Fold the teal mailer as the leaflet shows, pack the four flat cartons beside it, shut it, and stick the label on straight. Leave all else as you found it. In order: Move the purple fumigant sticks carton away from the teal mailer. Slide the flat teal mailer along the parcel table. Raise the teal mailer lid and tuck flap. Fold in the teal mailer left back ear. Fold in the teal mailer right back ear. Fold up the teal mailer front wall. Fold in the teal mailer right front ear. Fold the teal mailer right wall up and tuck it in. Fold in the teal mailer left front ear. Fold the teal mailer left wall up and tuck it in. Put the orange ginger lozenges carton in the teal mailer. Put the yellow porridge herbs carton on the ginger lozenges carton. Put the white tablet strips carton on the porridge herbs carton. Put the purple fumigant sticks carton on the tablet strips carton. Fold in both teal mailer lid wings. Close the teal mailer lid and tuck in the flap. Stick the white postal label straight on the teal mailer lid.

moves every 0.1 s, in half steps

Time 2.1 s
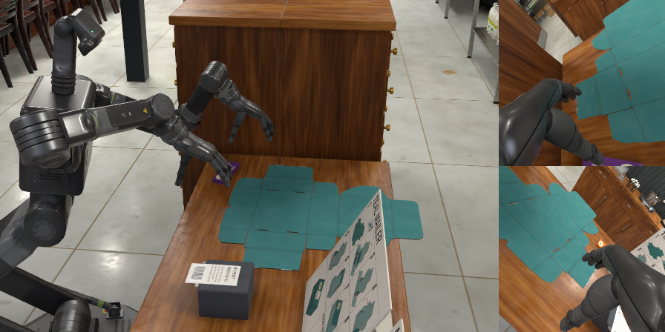C526 R471690616500600500599500512096t515488623i521606624m504606625r487607622l472604602e396634552 L501703711500600500401500488096t515512623i521394624m504394625r487393622l472396602e440709751

R499498502 L499498502
R496492502 L496492502
R496478502e493478502 L496478502e495484491
R494460501500500497500e491452505 L496458502500500497500e489468484
R494442501e488432509 L496440502e485450481
R493436502e490430510 L494434501e486444482
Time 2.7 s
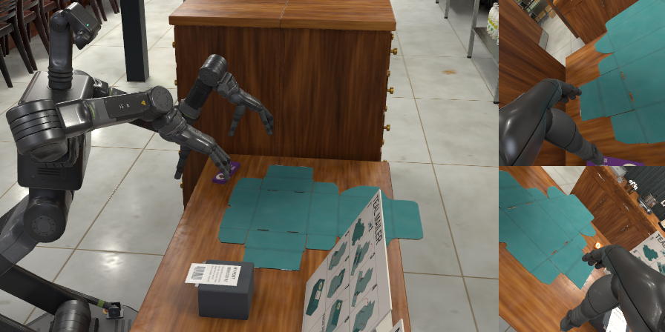C526 R471684615501600500599499512096t515488623i521606624m504606625r487607622l472604602e394627553 L501696711501600500401501488096t515512623i521394624m504394625r487393622l472396602e439704748

R496440502e493434509 L497442500e488444483
R500446503e495438509 L499450502e488448486
R502456501e498442506 L499458502e486454489
R500454503e498442506 L499454502e486452489
R499454502e496442505 L499454502e486450489
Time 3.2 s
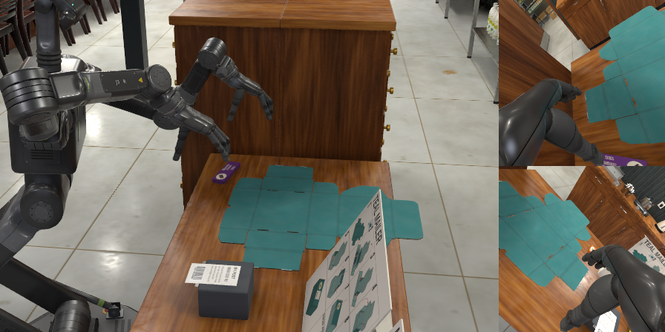C526 R471672615501600500599499512096t515488623i521606624m504606625r487607622l472604602e393612555 L501684711501600500401501488096t515512623i521394624m504394625r487393622l472396602e436692745

R499450502e498442506 L499452502500500500500e489450489
R499452502e498444506 L500454503e489452489
R499458502e501446506 L499460502e488456486
R500470503e505450504 L499472502e484466488
R499486502500500503500 L499486502e489482489
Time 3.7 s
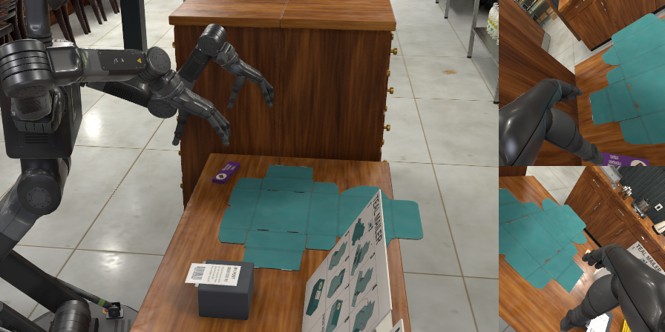C526 R471662616501600500599499512096t515488623i521606624m504606625r487607622l472604602e393599557 L501675711500600500401500488096t515512623i521394624m504394625r487393622l472396602e432681743

Le495496491
hold
hold
L496496502500500500500
L496496502
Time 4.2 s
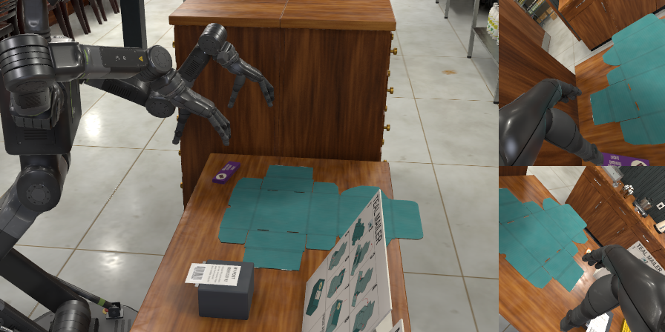C526 R471662615499600500599501512096t515488623i521606624m504606625r487607622l472604602e393597557 L501675711500600500401500488096t515512623i521394624m504394625r487393622l472396602e432681741

Le500502487
R499496502 L499496502e497512465
Le496518444
Le493520434
Le492514435
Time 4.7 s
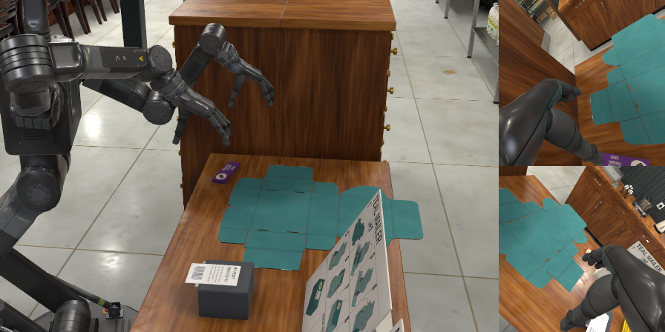C526 R472662615499600500599501512096t515488623i521606624m504606625r487607622l472604602e393597557 L501674711500600500401500488096t515512623i521394624m504394625r487393622l472396602e431684733

hold
hold
hold
L485524506500508500500t500498501i500502501m500503500r500503500l500502501e490522520
L474548508500516500500t500493502i500503501m500502500r500505500l500504502e476540547
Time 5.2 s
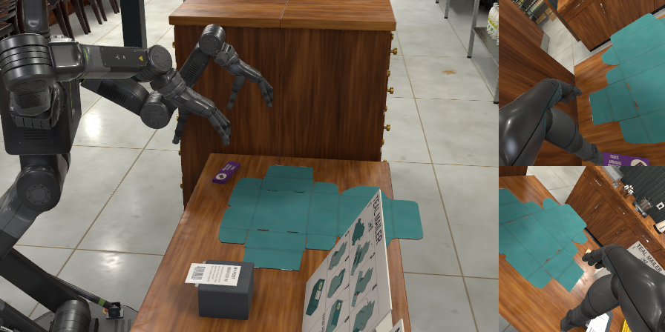C526 R471662615499600500599501512096t515488623i521606624m504606625r487607622l472604602e393597557 L500677712500600500400500491096t515511623i521395625m504395625r487395622l472397603e430686729

L467568510500520500500t500498501i500502501r500502500l500501501e464552569
L467566510500520500500t500495501i500506501m500505500r500505500l500501501e462544575
L465570509499522502500t500497500i500505500e460540578
L465568509499522502500t500495500i500503500m500505500r500505500e459532579
L465568509497522500500m500505500r500504500l500504502e456526582
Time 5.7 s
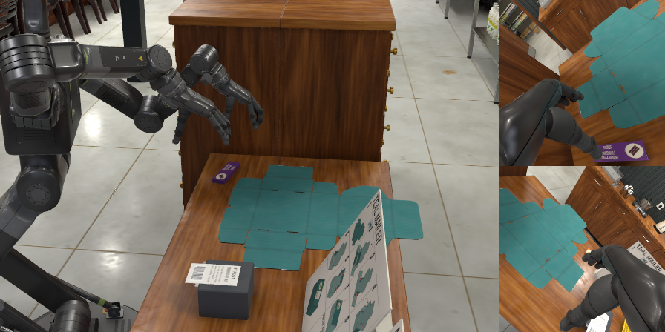C526 R471662615499600500599500512096t515488623i521606624m504606625r487607622l472604602e393597557 L493693713500600500400500508087t515505624i521405627m504401625r488401622l472399604e421696746

L465568509498520499500i500498498m500505500r500505500l500504502e453526570
L465570509500520500500i500502498m500505500l500504502
L465570509500522500500t500499500i500497499m500502500l500502501
L467568510499522502500t500483502i500504501m500507500r500504500l500504502
L467566510499522502500t500496500i500501499m500505500r500505500
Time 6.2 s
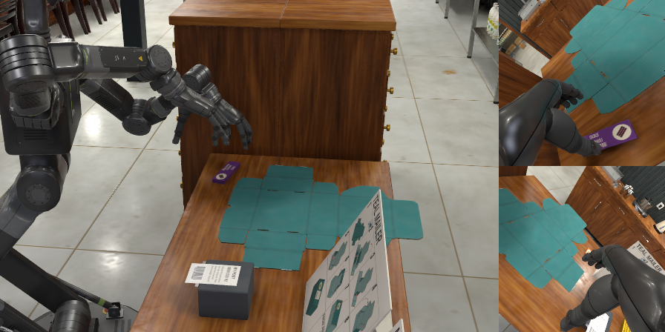C526 R471662615500600500599500512096t515488623i521606624m504606625r487607622l472604602e393597557 L485710715500600500403500525073t515495626i521405627m504409625r488407622l472406607e409703758

L467568510499520502500t500495499i500508499m500505500r500505500l500504502
L468564508498520499500t500506498i500505498m500502500l500503501
L477544507t500500499i500503500r500502500
L489518504t500497500i500502500m500502500
Lt500487500i500505500m500504500
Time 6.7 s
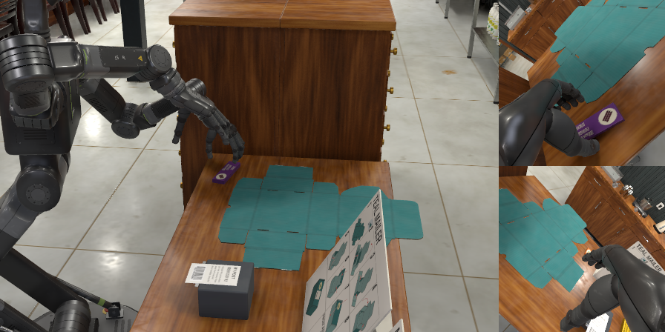C526 R471662616500600500599500512096t515488623i521606624m504606625r487607622l472604602e393597557 L480720716500600500406500535067t515495625i521412625m504412625r488412622l473412610e399708763

Lt500498500i500501500m500501500
Lt500502500i500499500m500499500
hold
hold
L499498504
hold
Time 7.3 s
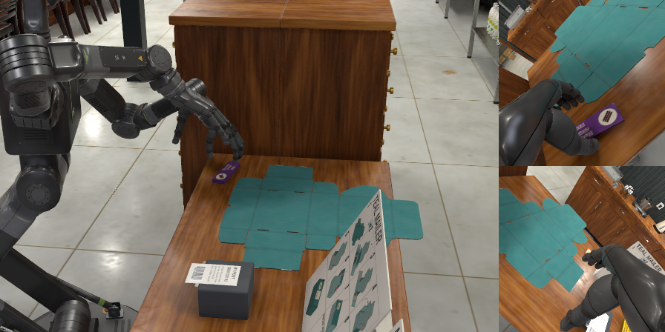C526 R471662615500600500599500512096t515488623i521606624m504606625r487607622l472604602e393597557 L480720716500600500406500535067t515494625i521412625m504412625r488412622l473412610e399708763

hold
L499498502
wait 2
L500532500500502500500
L502562501
L500576500
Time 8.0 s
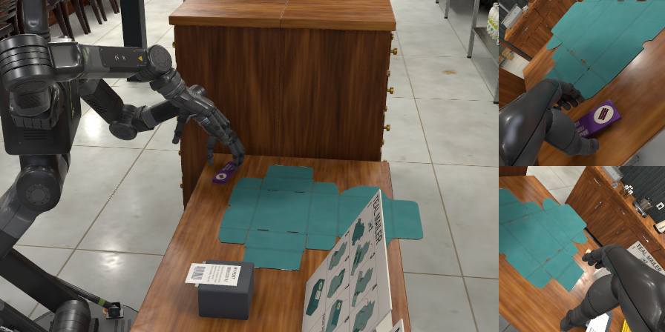C526 R471662615500600500599500512096t515488623i521606624m504606625r487607622l472604602e393597557 L480728716500600500407500536067t515494625i521412625m504412625r488412622l473412610e397709763

L502556501t500498500i500503500m500503500r500503500l500500499
L499536502t500496500i500505500m500505500r500505500l500502500
L499520502m500505500r500505500l500502500
Lt500496500i500505500m500505500r500505500l499500499
Lt500496500i500505500m500505500r500505500l499497498
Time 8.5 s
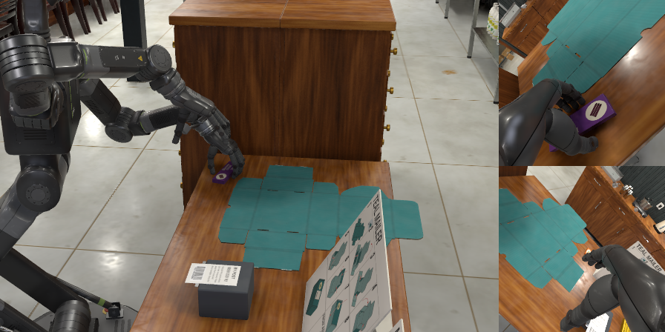C526 R471662615500600500599500512096t515488623i521606624m504606625r487607622l472604602e393597557 L480734716500600500407500536057t515491625i521418625m504418625r488418622l474418611e394711762

L499500502502500501500i500505500m500505500r500505500l499497498
Lt500496500i500505500m500505500r500505500l499492498
Lt500496500i500505500m500505500r500505500
Lt500496500i500505500m500505500r500505500
Lt500496500i500505500m500505500r500505500
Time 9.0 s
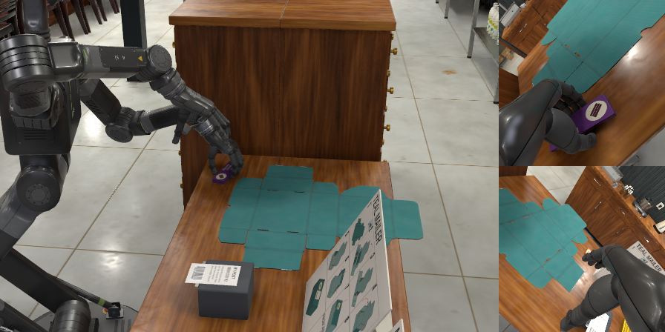C526 R471662615500600500599500512096t515488623i521606624m504606625r487607622l472604602e393597557 L480734716500600500407500536046t515485625i521423626m504425625r488425622l473411609e394711762

Lt500495500i500505500m500505500r500505500
Li500505500m500505500r500505500
Lt500496500i500506500m500505500r500505500
Lt500501500i500506500m499500500r500505500
Li500506500m500499500r499500500
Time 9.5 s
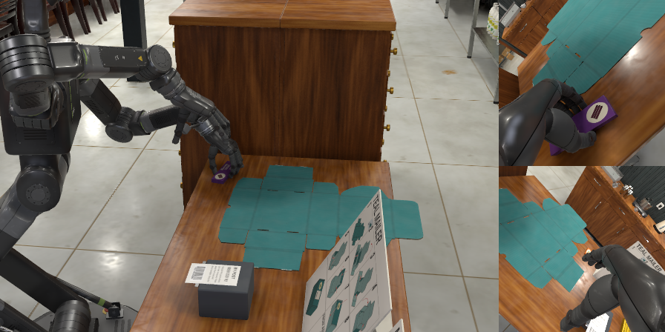C526 R471662615500600500599500512096t515488623i521606624m504606625r487607622l472604602e393597557 L480734716500600500407500536038t516483625i521429626m504430626r488432622l472410609e394711762

Li500507500r500499500
Li500507500
Lt500496499i500503499m500501499r500501500
L498492506t500489498i500505498m500503499
L498474516t501483497i500507497m500504499r500502499
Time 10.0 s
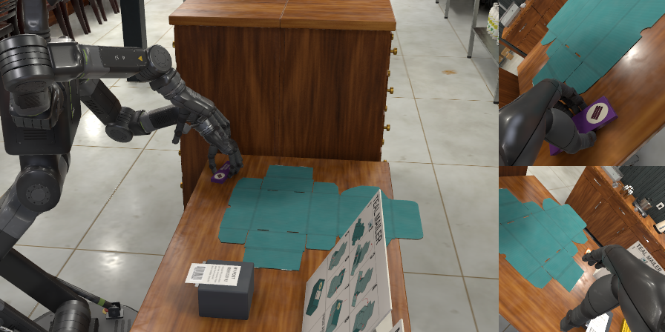C526 R471662615500600500599500512096t515488623i521606624m504606625r487607622l472604602e393597557 L480734716500600500407500536037t515483624i521431626m504430625r487431622l472410609e394711762

L499464537i500509497m500504499r500503499
L498472562i500509498
L496490583r500502500
L496498593
L497502586
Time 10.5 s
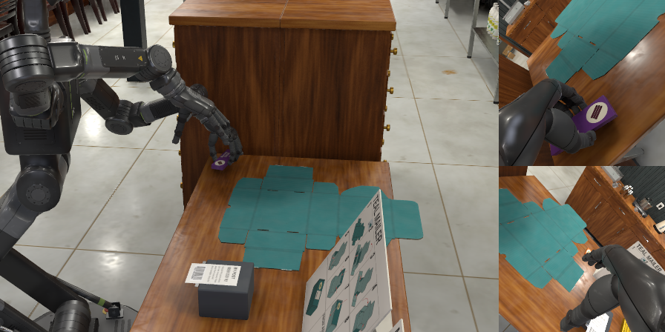C526 R471662616500600500599500512096t515488623i521606624m504606625r487607622l472604602e393597557 L480729732500600501407500536035t516481624i521431625m504431625r487432622l472410609e392708771

L496510568
L497518546
L498526529
L499522514
hold
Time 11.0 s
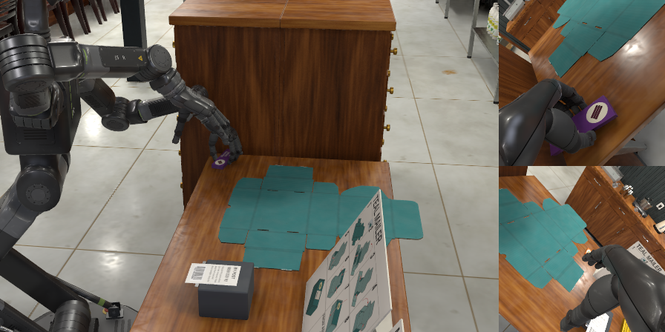C526 R471662616500600500599500512096t515488623i521606624m504606625r487607622l472604602e393597557 L479734741500600500407500536035t516481624i521431626m504431625r487432622l472410609e388707776

L499502502
L499500502r500503499
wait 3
Lt500493499i500505499m500501500r500501500
Lt499500500i500501500m500500501r500500501
Lt500501500i500499500m500499500r500499500l500499500
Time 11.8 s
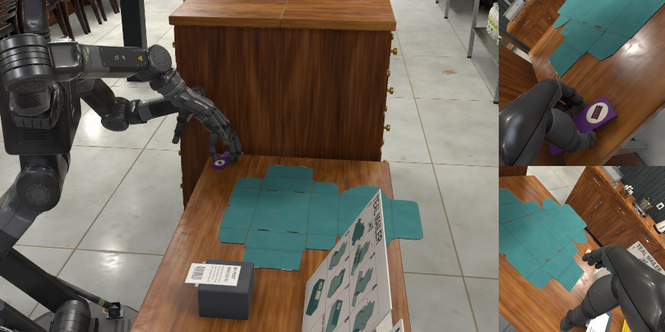C526 R471662616500600500599500512096t515488623i521606624m504606625r487607622l472604602e393597557 L479734741500600500407500536037t516483624i521431626m504431625r487432622l472410609e387707776

Lt500501500i500498500m500498500r500498500l500498499
Lt500501500i500497500m500497499r500497499l500497499
Lt500502500i500496500m500497500r500497500l500496499
Lt500508500i500486500m500490500r500490500l500492497
Lt500507500i500484500m500490501r500489500
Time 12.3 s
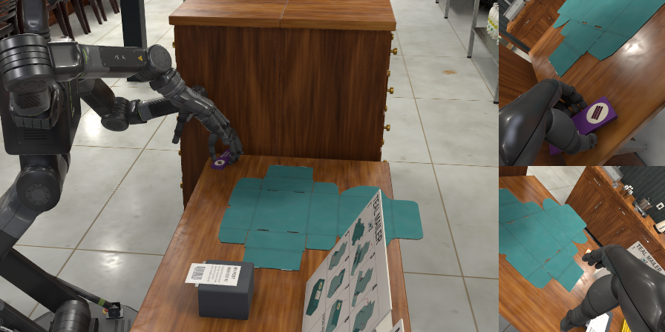C526 R471662616500600500599500512096t515488623i521606624m504606625r487607622l472604602e393597557 L479734741500600500407500536049t516488624i521424625m504424625r487425622l473406607e387707776

Lt500504500i500485499l500496499
Lt500499500i500491499l500501500
L500500500i500499500l500503501
Li500504501m500498500l500503502
Li500506501l500504502
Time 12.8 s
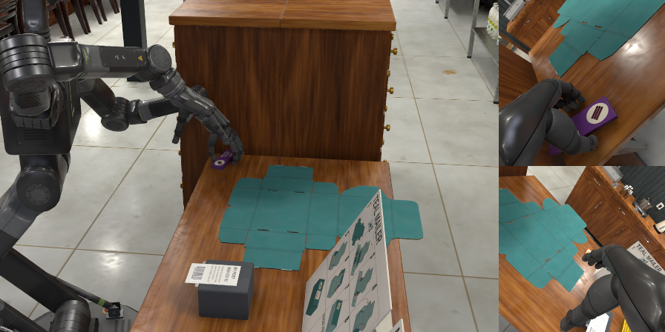C526 R471662616500600500599500512096t515488623i521606624m504606625r487607622l472604602e393597557 L479734741500600501407500536057t516489624i521415625m504419625r487418621l472406607e387707776

Lm500498500
L500492500i500503500l500504501
L499480502i500503500l499501500
L500462500498498499500l500504500
R499498502 L502446501i500501500m500501500l500502500
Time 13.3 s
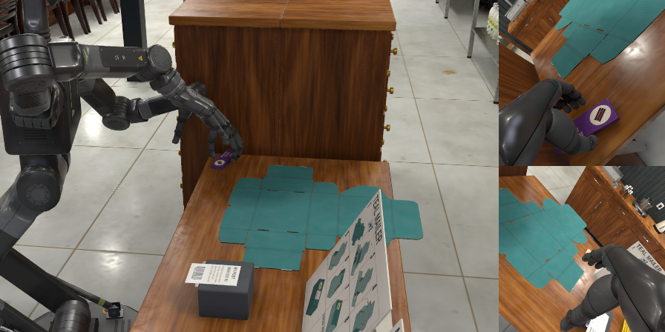C526 R471662616500600500599500512096t515488623i521606624m504606625r487607622l472604602e393597557 L479730741500600500406500535055t516489624i521419626m504418625r487418621l472412609e388707776

L502450501i500499500l500504500
L500468500i500499500l500503500
hold
hold
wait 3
R500498497
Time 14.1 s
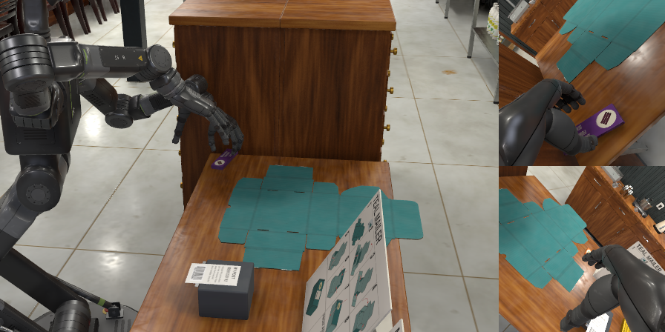C526 R471662616500600500599500512096t515488623i521606624m504606625r487607622l472604602e393597557 L480725741500600500406500535055t516489624i521418626m504418625r487418621l472416609e390705777

R502496491501502498500
R505494481502506497500 L499498502
R509494469504508495500
R512494459504510495500
R514494450506512495500
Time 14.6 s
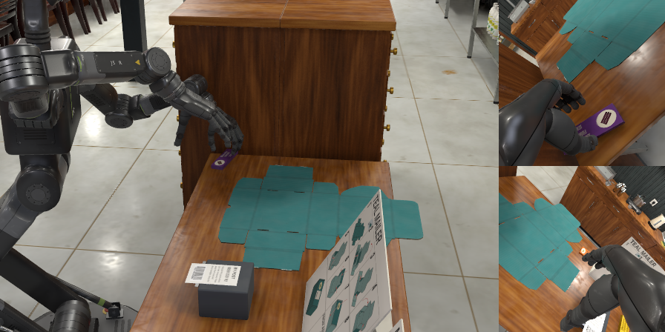C526 R473661609502600503600497507096t515488623i521606624m504606625r487607622l472604602e391601553 L479725741500600500406500535055t516489624i521418626m504418625r487418621l472416609e390705777

R515496441508514496500e478556463
R516502434511514496500e479574458
R517510432512514497500e481582460
R516520434512514497500e483588464
R516530437514514498500e489596469
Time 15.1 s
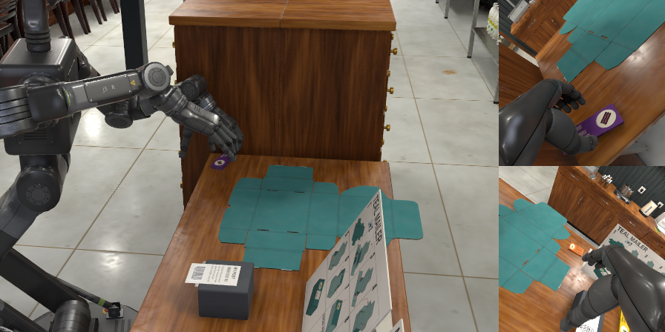C526 R477663594506599512600495495096t515488623i521606624m504606625r487607622l472604602e386618545 L479725741500600500406500535055t516489624i521418626m504418625r487418621l472416609e390705777

R516542447514512501500e494606472
R521550460516510502500e509616482
R523564477516506505500e520622490 Le499500502
R528570496517502508500e532624502
R531576519515496509500e545620514
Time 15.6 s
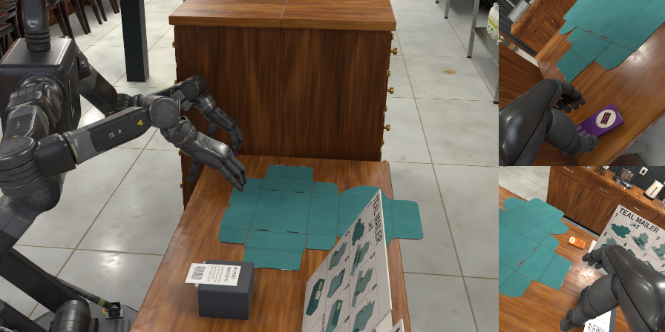C526 R482677588503597526599500489096t515488623i521606624m504606625r487607622l472604602e388645541 L479724741500600500406500535055t516489624i521418626m504418625r487418621l472416609e390705777

R537582544516496512500e558622527
R540592569515496517500e574614542 L500500503
R543594594512496520500e587600555
R543586617508494519500e594586568
R541572636502490517500e601572579
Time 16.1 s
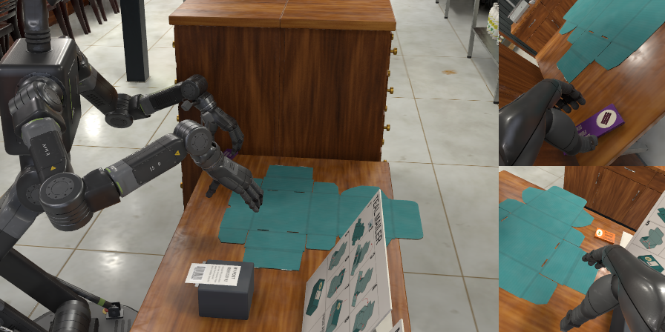C526 R491696604490593535599513493096t515488623i521606624m504606625r487607622l472604602e406670551 L480725741500600500406500535055t516489624i521418626m504418625r487418621l472416609e390705777

R536554649497486513500e604554588
R530540657491482511500e605536597
R524524658487480507500e601518601
R518512656482478504500e596502605
R512500648480480500500e587490603
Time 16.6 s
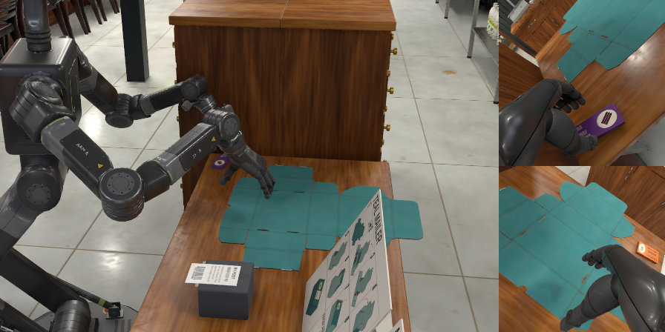C526 R498706643476594524597523507096t515488623i521606624m504606625r487607622l472604602e430678573 L480725741500600500406500535055t516489624i521418626m504418625r487418621l472416609e390705777

R505490641476480494500e578480601
R501482625476482492500e568472596
R498478610476484489500e557466590
R496476596477486487500e547464582
R496476583477488487500e538464575
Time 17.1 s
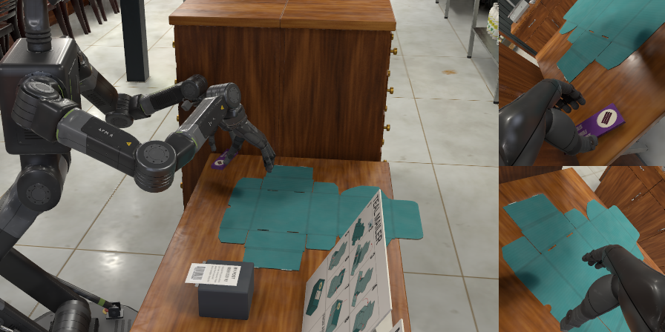C526 R499702669481598502597518517096t515488623i521606624m504606625r487607622l472604602e445671596 L480725741500600500406500535055t516489624i521418626m504418625r487418621l472416609e390705777

R496476568480490487500e531466565
R497478553484492488500e522470553
R497482540487494490500e517476541
R496486528491496493500
R496492515
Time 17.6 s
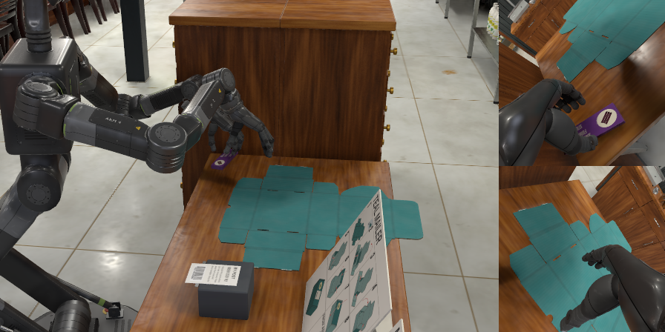C526 R499699680489599489597513520096t515488623i521606624m504606625r487607622l472604602e451665608 L480725741500600500406500535055t516489624i521418626m504418625r487418621l472416609e390705777

hold
R498496499
hold
hold
R498498499
hold
R497498498
R497496498
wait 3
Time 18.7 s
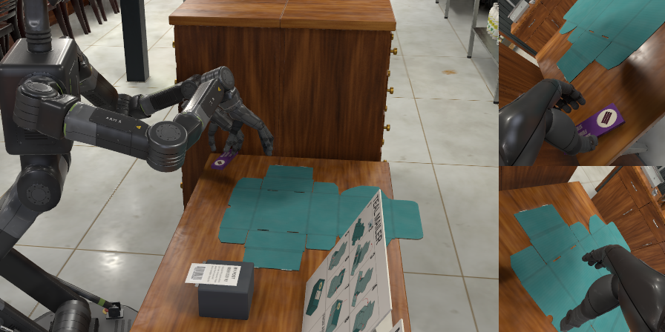C526 R499698680489599489597513520096t515488623i521606624m504606625r487607622l472604602e451664609 L480725741500600500406500535055t516489624i521418626m504418625r487418621l472416609e390705777

B500499499
B503494491
B508485476
B513474457
B517465443
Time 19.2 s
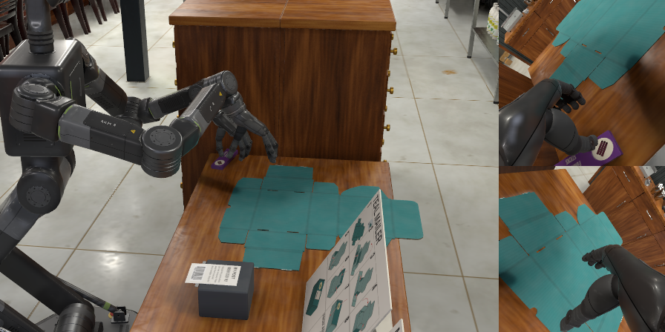C526 R503698663489599489599512512096t515488623i521606624m504606625r487607622l472604602e450664598 L489725725500600499410501543055t516489624i521418626m504418625r487418621l472416609e400705770

R503502490 B519458433
B520455430
B520456431
B518461438
R495494506498498499500 B515469449
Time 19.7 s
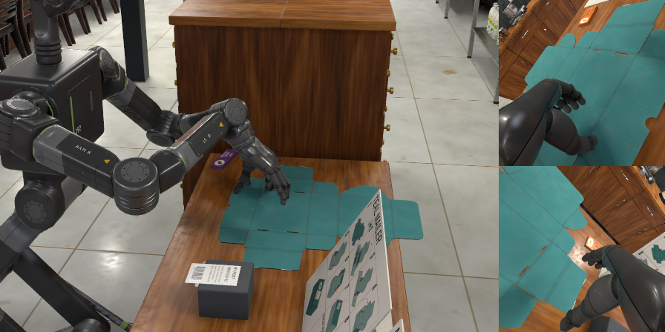C526 R507698608487599493599513489096t515488623i521606624m504606625r487607622l472604602e440664558 L508725672500600500422500563055t516489624i521418626m504418625r487418621l472416609e432705738

B510479466
B505490483
hold
hold
hold
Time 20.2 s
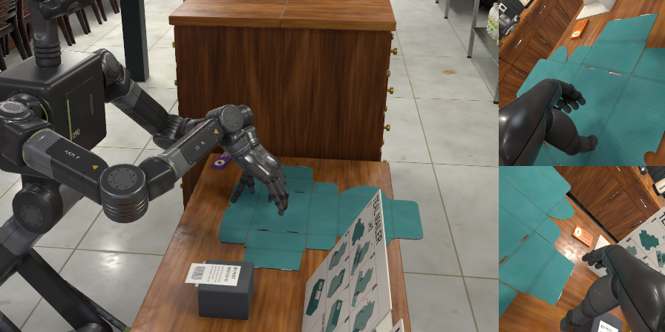C526 R506698600487599493598512485096t515488623i521606624m504606625r487607622l472604602e436664549 L510725663500600500425500566055t516489624i521418626m504418625r487418621l472416609e439705728

hold
hold
hold
hold
hold
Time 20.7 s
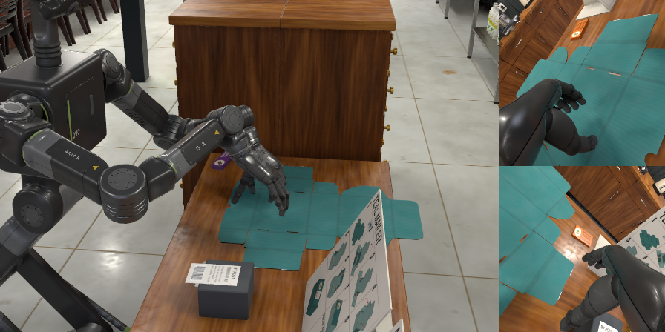C526 R506698599486599493598512485096t515488623i521606624m504606625r487607622l472604602e436664549 L510725662500600500425500566055t516489624i521418626m504418625r487418621l472416609e439705728

hold
hold
hold
R507508501t500501500i500499500r500497500l500498501 L522498530502490501500t499499500i500501500
R518518503t500508502i500496501m500498500r500495500l500496502 L548496562506478502500i500500499l500501500
R525526507t500502501i500499501r500498500l500499501 L568496588508470503500t500495500i500503500m500501500
